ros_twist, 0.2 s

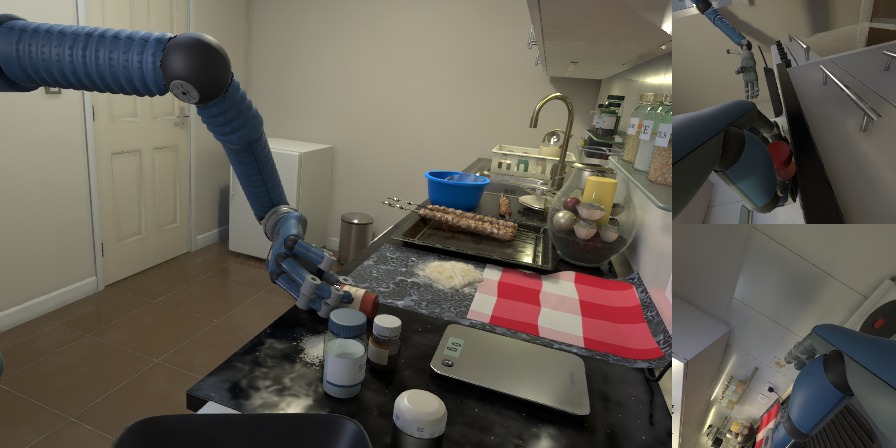R 791 -130 215, 10 99 7, 99 -10 2, 154, tips 26 -17 196, 37 167 199, 7 168 200, -22 168 194. L 706 502 16, 95 -4 -32, -1 99 -16, 42, tips 26 -40 198, 43 -108 200, 11 -108 199, -19 -69 90. Camera 994 -263 401, -37 89 -28, 91 40 8

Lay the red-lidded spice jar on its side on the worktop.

right_twist: {linear: {x: 0.000, y: 0.000, z: 0.000}, angular: {x: 0.00, y: 0.00, z: 0.00}}
right_gripper: {position: 0.154}
right_thumb: {thumb_x: 0.000, thumb_y: 0.000, thumb_z: 0.000}
right_index: {index_x: 0.000, index_y: 0.000, index_z: 0.000}
right_middle: {middle_x: 0.000, middle_y: 0.000, middle_z: 0.000}
right_ring: {ring_x: 0.000, ring_y: 0.000, ring_z: 0.000}
left_twist: {linear: {x: 0.000, y: 0.000, z: 0.000}, angular: {x: 0.00, y: 0.00, z: 0.00}}
left_gripper: {position: 0.045}
left_thumb: {thumb_x: -0.001, thumb_y: 0.043, thumb_z: 0.006}
left_index: {index_x: 0.001, index_y: -0.026, index_z: 0.005}
left_middle: {middle_x: -0.002, middle_y: -0.026, middle_z: 0.006}
left_ring: {ring_x: 0.000, ring_y: 0.000, ring_z: 0.000}
